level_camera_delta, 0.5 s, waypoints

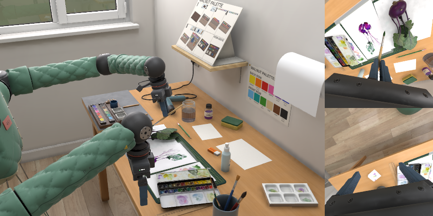R -80 667 847, 0 100 0, -24 0 97, 110. L 2 666 1356, 20 98 -6, 28 0 96, 6. Base. Camera 857, -1 43 90, 100 2 0

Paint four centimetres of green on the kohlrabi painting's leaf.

R500500500 L562560446500467499494 B500500500
